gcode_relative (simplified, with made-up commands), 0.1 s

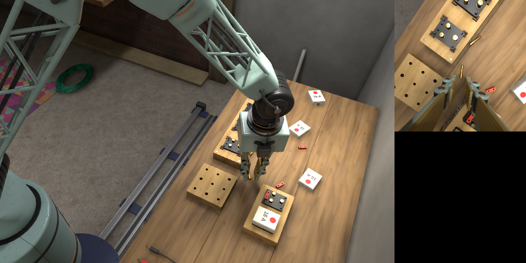R 491 -568 53, 3 2 -100, 49 -87 0, 22. Base. Camera -80 -690 886, 58 32 -75, 48 -88 0

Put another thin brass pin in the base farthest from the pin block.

G91 G1 X-0.3 Y-0.4 Z-1.3
